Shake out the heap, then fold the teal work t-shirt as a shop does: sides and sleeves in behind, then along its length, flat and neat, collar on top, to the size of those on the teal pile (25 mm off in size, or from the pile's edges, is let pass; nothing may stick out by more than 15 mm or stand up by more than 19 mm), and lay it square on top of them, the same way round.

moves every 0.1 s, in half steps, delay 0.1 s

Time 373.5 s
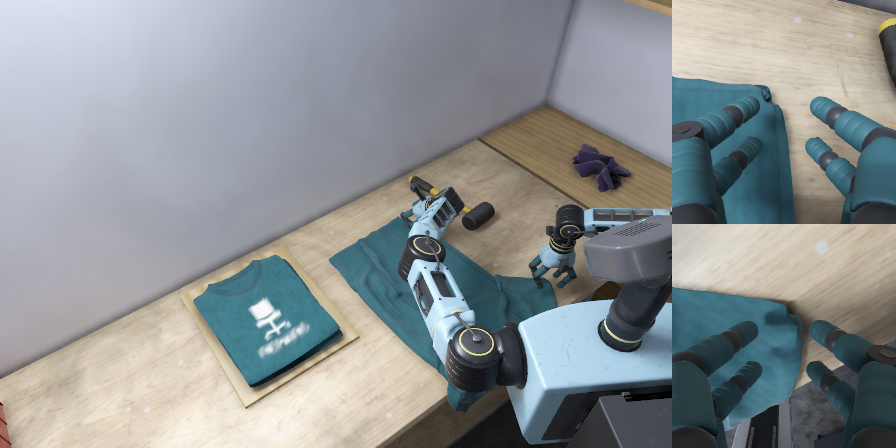C545 R634782472500600500600500500037t518473631i519526631m481526631r481474631e701709441 L548779540467574559576484563036t519527631i519474632m481474631r481526631e538718438

R504524498500502500500 L501522497
R504524498 L501522497
R504524498 L501522497
R503520497e495500504 L501518497
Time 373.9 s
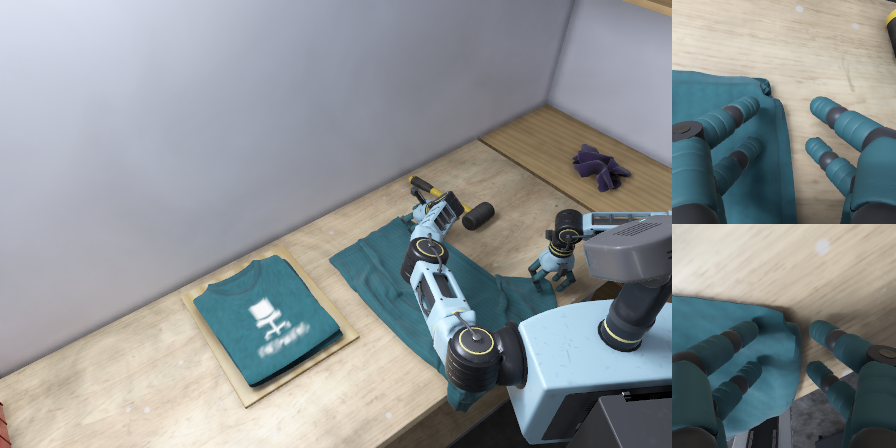C545 R634786472500600500600500499037t518473631i519526631m481526631r481474631e701710441 L549783540467574559576484563036t519527631i519474632m481474631r481526631e540720438

R501514497e495498503 L503512497
Re495498503 Lm500499500
hold
hold
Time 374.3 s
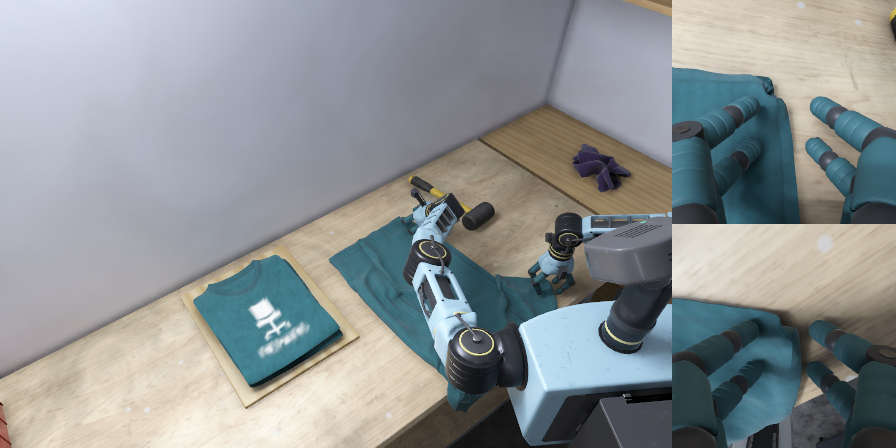C545 R634788472500600500600500499037t518474631i519526631m481526631r481474631e701710441 L549784540467574559576485563036t519527631i519474632m481475630r481526631e541722438

Rr500499500 Lm500497501
L502508499499500498500
Lm500496502
Rt500499500r500499500
Lm500496502
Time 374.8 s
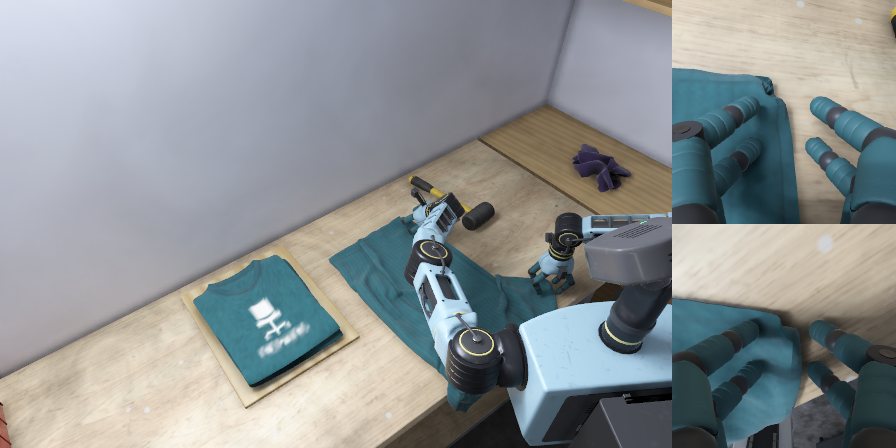C545 R634788472499600500600501499037t518474631i519526631m481526631r481474631e701711441 L549784540467574558577485563036t519527631i519474632m481475630r481526631e542722438

Rt500500499 Lt500499500
hold
Rt500503499i500495499m500495499r500504499 L499510498t500497499i500505499m500502500r500496499
Rt500508499i500487497m500487497r500512497 Lt500493498i500510497m500508498r500490497
Rt500515496i500477492m500477492r500522493 L499512498t500489497i500518495m500516496r500483495
R501502502t500521492i500468485m500468485r500532486 L502512499t500484494i500524490m500524491r500476491
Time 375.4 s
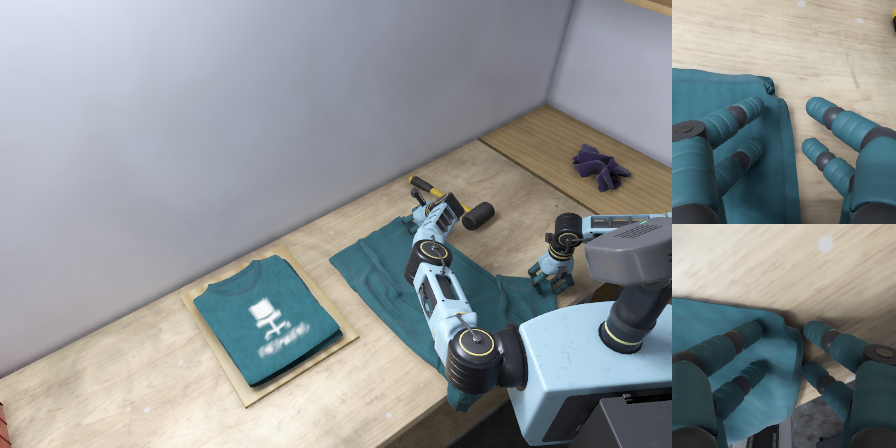C545 R634788472500600500600500499025t518478630i519519630m481519630r481480629e701711441 L549785539467574558577486563026t519522630i519480630m481479629r481521630e542722438

R501502502t500520492i500472485m500472485r500529486 Lt500486495i500521491m500521492r500479492
Rt500511497i500485494m500484493r500517493 L501506497t500488496i500516493m500516494r500484493
Rt500509498i500488496m500485494r500515494 Lt500508505i500489507m500490506r500509506
Ri500489496m500486494r500514494 Lt500504503i500494505m500497504r500503503
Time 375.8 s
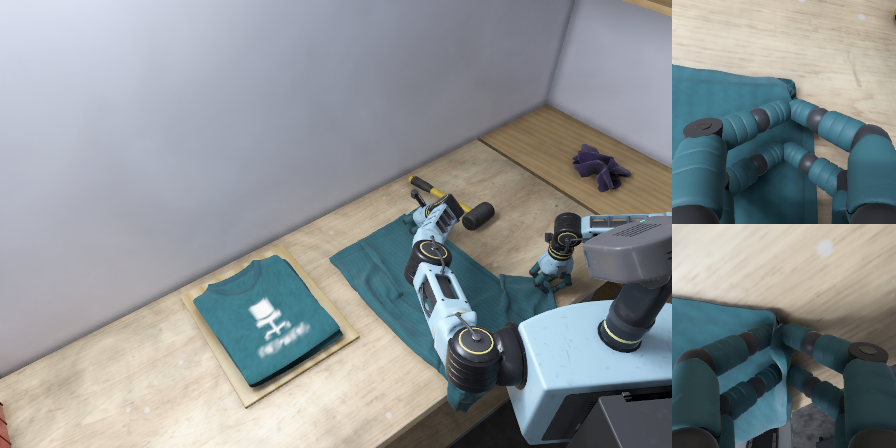C545 R635788473500600500600500499000t518489627i519506626m481508626r481492627e700711441 L549786540467574558576485563000t519509626i519498624m481494625r481506625e542723438

R499500498t500513495i500483491m500480490r500520490 L498504496t500506503i500492505m500492505r500506504
Ri500484491m500481490r500519490 Lt500496499i500505499m500501501r500494499
R498502501t500516492i500479487m500476486r500524486 Lt500499502i500497503m500495505r500502503
R498502501499498498500t500517492i500477486m500475485r500526485 Li500497502r500502502
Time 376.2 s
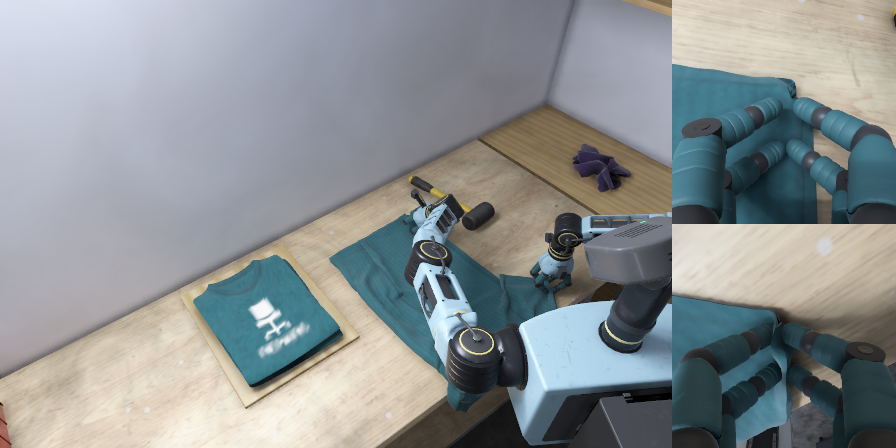C545 R635788473500600500600500499000t518489628i519506627m481508628r481491628e700711441 L549786540467574558576484563004t519513629i519493629m481494626r481509629e542723438

Rt500518491m500474484r500526484 Lt500499502i500498503m500496505r500501502
L497508499502500499500t500499500i500501500m500495503r500499500
Lt500493497i500510496m500502499r500491496
Ri500476485 Lt500499500i500501500m500495503r500499500
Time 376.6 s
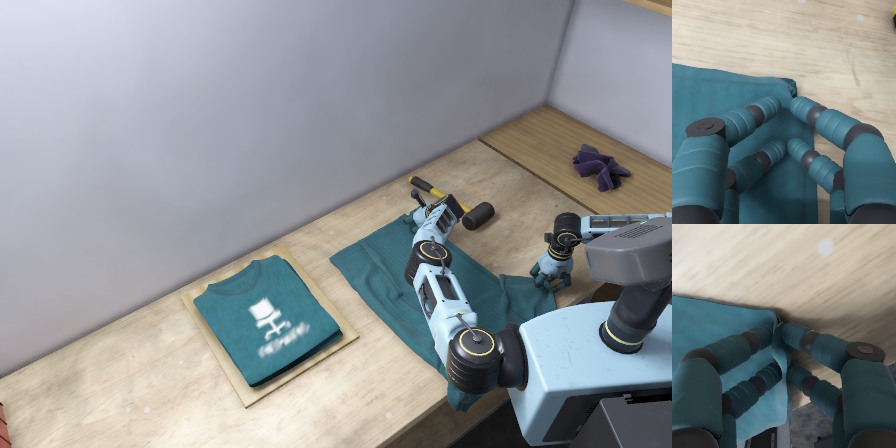C545 R635788473501600500600499500000t518489628i519506627m481508628r481492628e700711442 L549785539468574559576484563005t519512631i519491631m481495628r481510631e542722438

Lt500494498i500508497m500503500r500492497
L497508499t500498501i500501502m500497504r500498501
Lt500497501i500502502m500498504r500497501
Lt500497501i500502501m500498503r500496500
Lt500495500i500505500m500499503r500494500
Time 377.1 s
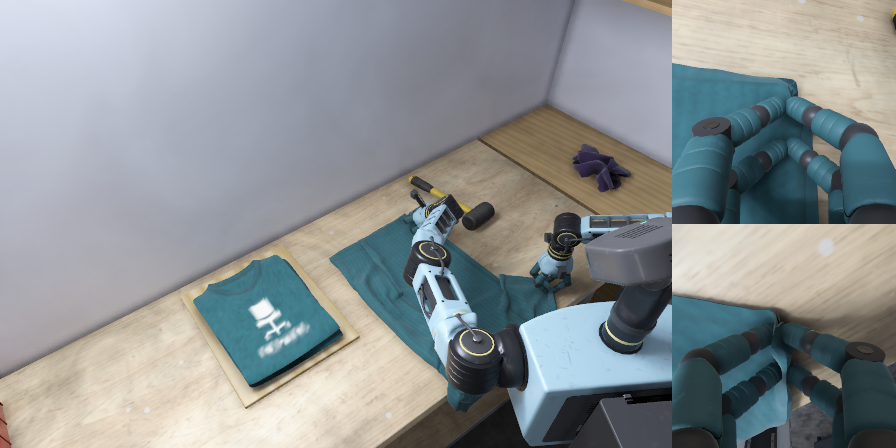C545 R635788473501600500600499500000t518489628i519505627m481508628r481492628e700711442 L549785539468574559576484562000t519508631i519494631m481496628r481509631e541722438

Rr500526483 Lt500493499i500506499m500500502r500493499
Lt500493499m500501502r500492499
R497502499 Lm500502502r500491499
Li500506498r500492498
Li500507497m500502500
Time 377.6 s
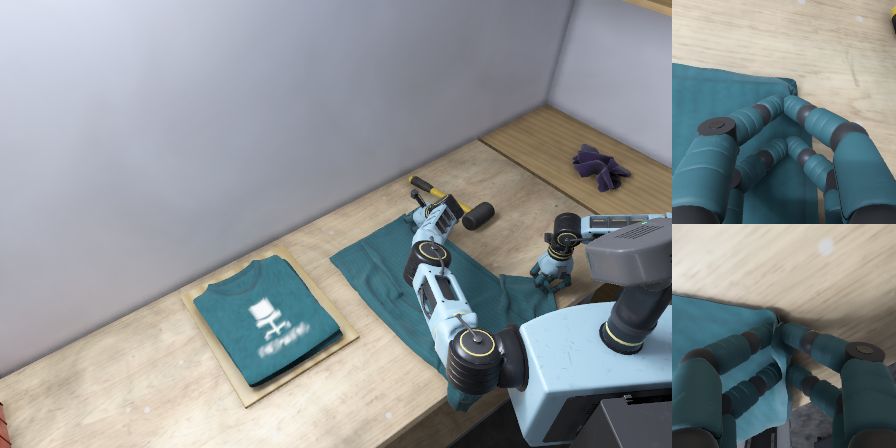C545 R634788472500600500600500500000t518489628i519505627m481508628r481492628e700711442 L549785539468574559576484562000t519506633i519493633m481497631r481508634e541722438

Lt500486493i500521489m500513493r500478489
Lt500477487i500533479m500525483r500466478
Lt500472482i500539471m500532476r500460470
R498502501 Li500539470m500531476
Lt500474483
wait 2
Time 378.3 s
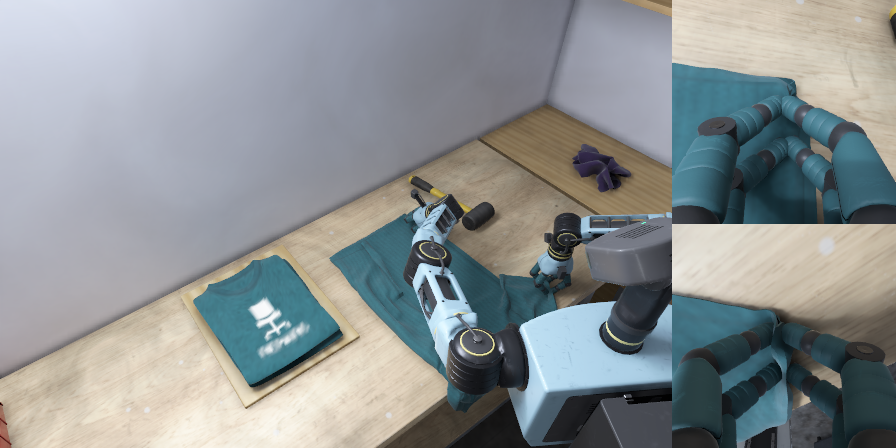C545 R634788472500600500600500500000t518489628i519505627m481508628r481492628e700711442 L549785540468574559576483562000t519503632i519494633m481498630r481507633e541722438

L495510498498500501500
hold
Lm500530477
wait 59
L495508498
L495506498t500476485i500536474m500528480r500464474
L495500498
L497494497t500476484i500537473m500529479r500463473
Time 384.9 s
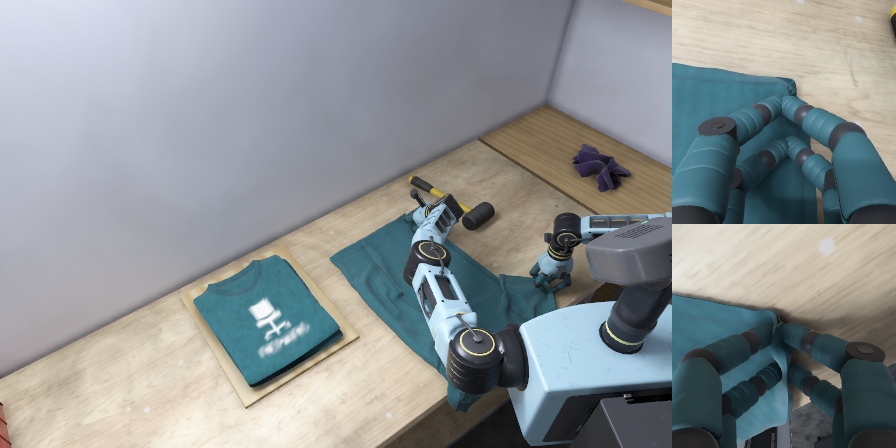C545 R634788473500600500600500500000t518490628i519506627m481508628r481492628e700711442 L549785540468574559576483562000t519503632i519494633m481498630r481507633e541722438

L497488497t500482489i500529481m500521486r500471481
L498482496t500494495i500513492m500507496r500487492
L498482496498504505500t500508499i500495498m500490501r500504498
L503484497497506508500t500504499i500497498m500494501r500501498
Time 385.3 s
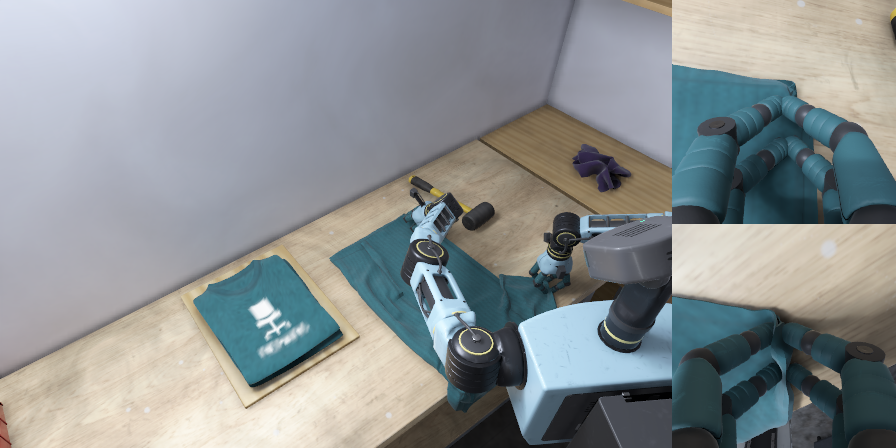C545 R634788473501600500600499500000t518490628i519506627m481508628r481492628e700711442 L548784540468574559576484562000t519504632i519494633m481497630r481507633e540721438

L503490497496508511500t500510500i500490499m500488501r500508499
L505492497494510511500t500505501i500494500m500494501r500505500
L505492497494510511500t500509500i500490500m500490500r500510500
L507492497494510511500t500505500i500495500m500495500r500506500
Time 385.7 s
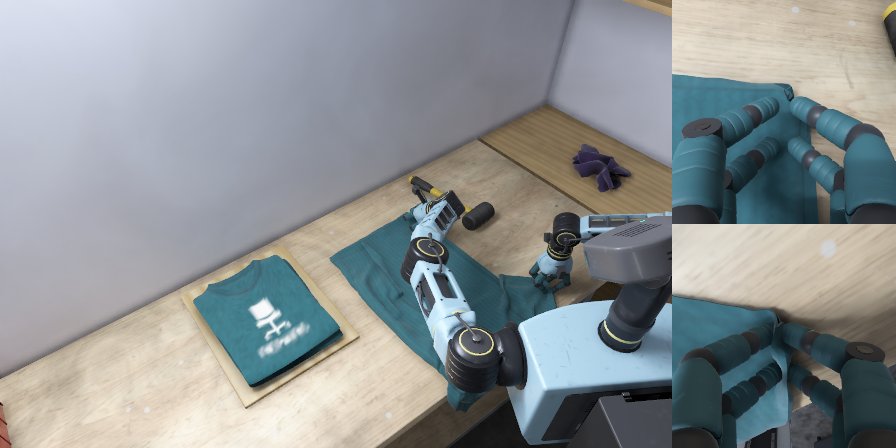C545 R634788473501600500600499500000t518490628i519506627m481508628r481492628e700711442 L549782540467574558580489559010t519513631i519487631m481487631r481512631e540720438

L510494498494510511500t500508500i500492500m500492500r500508500
L510496498494510511500t500505500i500495500
L510496498494510511500t500507500i500493500m500493500r500507500
L510496498494510511500i500495500m500495500
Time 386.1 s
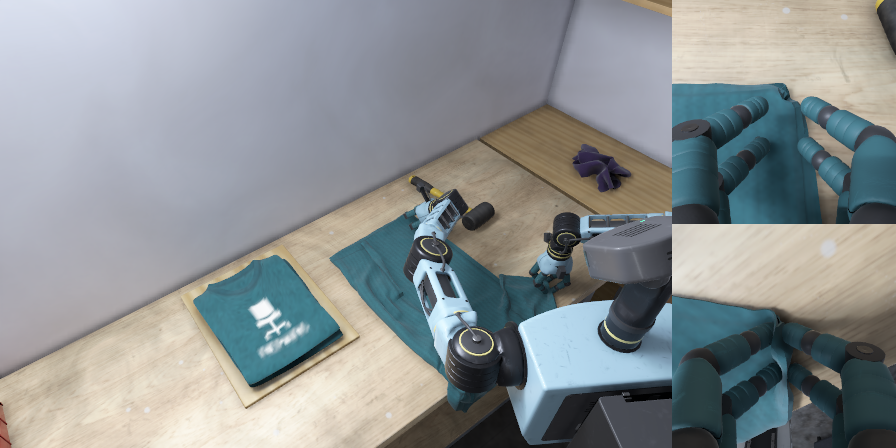C545 R634788473501600500600499500000t518490628i519506627m481508628r481492628e700711442 L550781540465574558584497555025t519521631i519480631m481480631r481520631e542720439

L511498499494510511500t500504500i500495500m500495500r500505500
L509500500t500503500i500496500m500496500
Rm500473483 L509504500
L511506499r500502500
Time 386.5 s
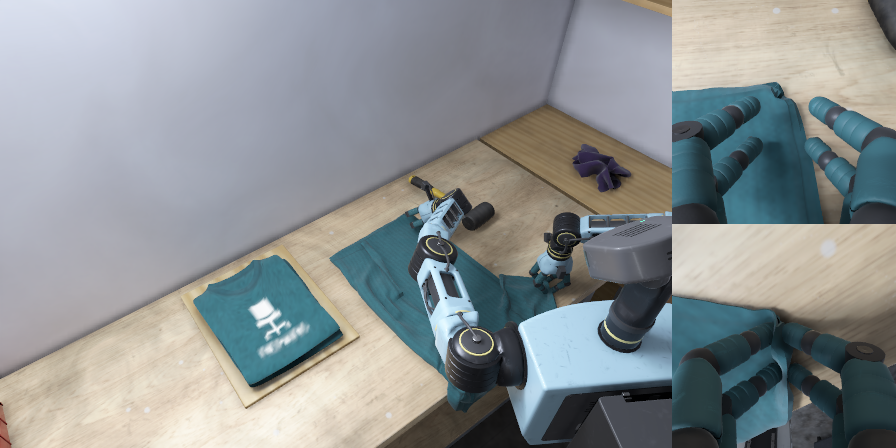C545 R634788473501600500600499500000t518490628i519506627m481508628r481492628e700711442 L552781540464573557586504550036t519526631i519474631m481474631r481526632e545720439

L509506500
L509508500
L506506499
L505504497
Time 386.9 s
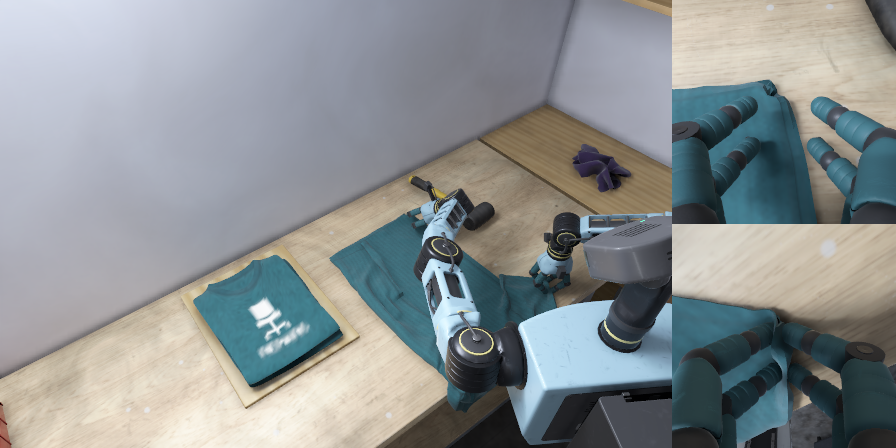C545 R634788473501600500600499500000t518490628i519506627m481508628r481492628e700711442 L554782541463573557586504550038t519527631i519473631m481473631r481528632e548721439

hold
hold
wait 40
L500502496
L500504496
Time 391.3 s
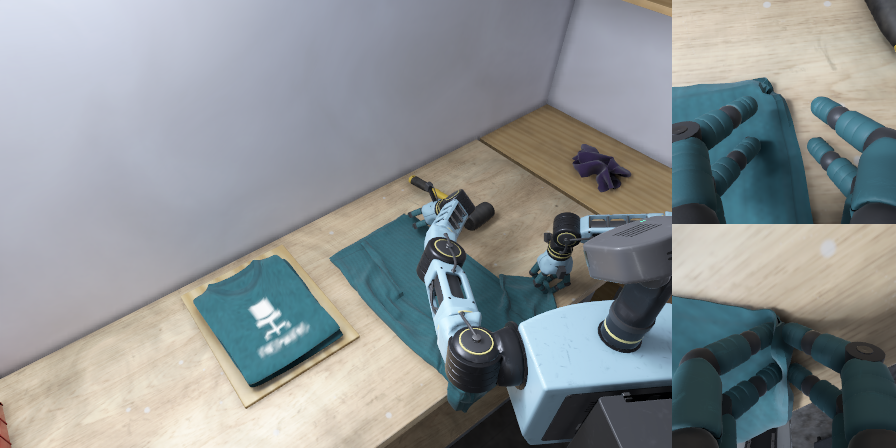C545 R634788473500600500600500500000t518490628i519506627m481508628r481492628e700711442 L554783541463573557587504550038t519527631i519473631m481473631r481528632e550722439

L501510497
L501514497
L501514497
L502510495
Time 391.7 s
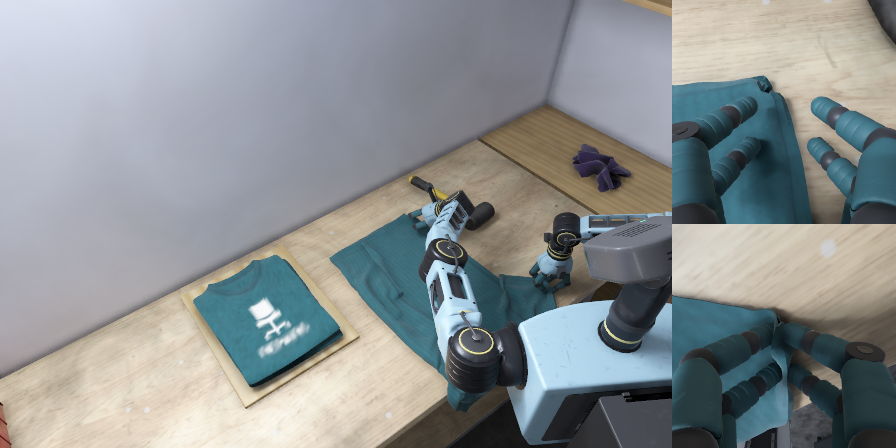C545 R634788473501600500600499500000t518490628i519506627m481508628r481492628e700711442 L555784541463573557587504550038t519527631i519473631m481473631r481528632e551723439

hold
L499508494500502500500r500501500
hold
hold
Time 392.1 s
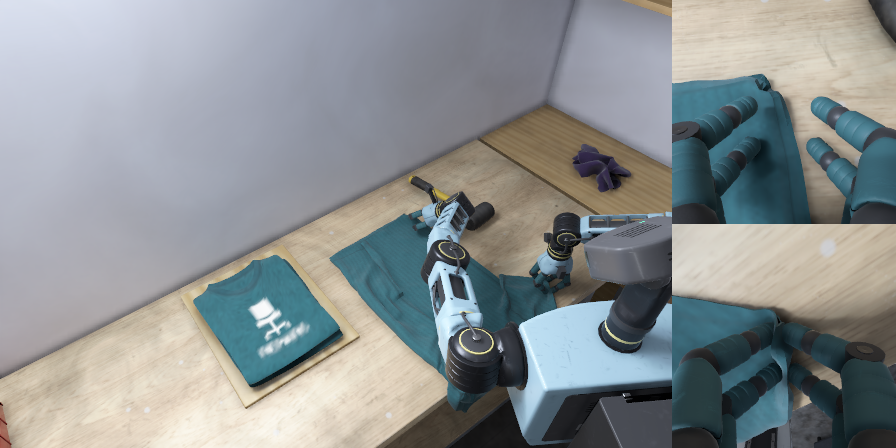C545 R634788473500600500600500500000t518490628i519506627m481508628r481492628e700711442 L555785541464573558586503550038t519527631i519473631m481473631r481527631e552724439

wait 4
Rr500526484 Lt500498500i500502500m500502500r500499501
Lt500496499i500506499m500506499r500496499
Lt500492498i500512497m500512497r500489498
L499508494t500486496i500522493m500522493r500478493
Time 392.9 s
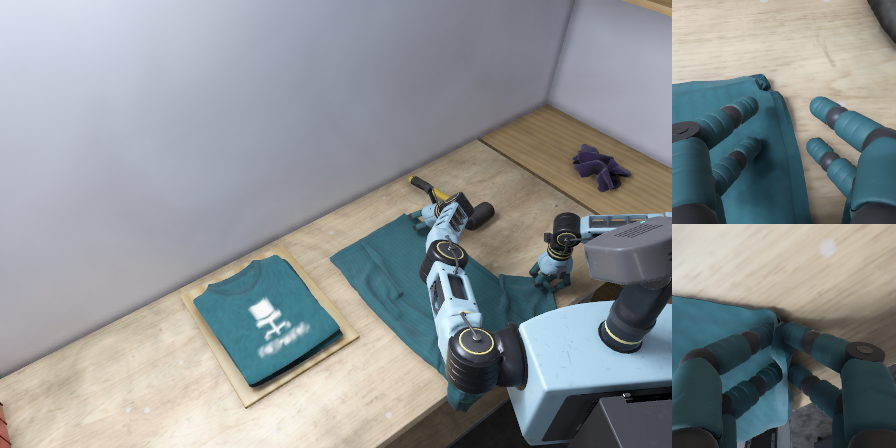C545 R634788473500600500600500500000t518490628i519506627m481508628r481492628e700711442 L555785541464573558587503550035t519526631i519474631m481474631r481527631e551723439

L497508493497500503500t500483494i500525490m500525490r500472490
Lt500484494i500523490m500523490r500473489
Lt500490497i500512495m500513495r500485495
Lt500499502i500499503m500502501r500498501
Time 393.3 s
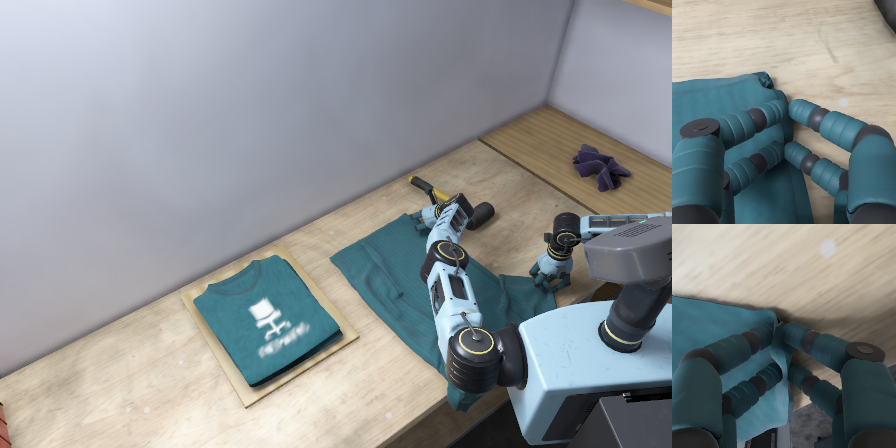C545 R634788473500600500600500500000t518490628i519506627m481508628r481492628e700711442 L555786541463573558587504550000t519509626i519497623m481494625r481506625e552724439

Lt500508505i500488507m500490506r500510506
Lt500505503i500494505m500495504r500505504
L497502495t500498500i500504500m500505500r500496500
Lt500488495i500517492m500516493r500486494
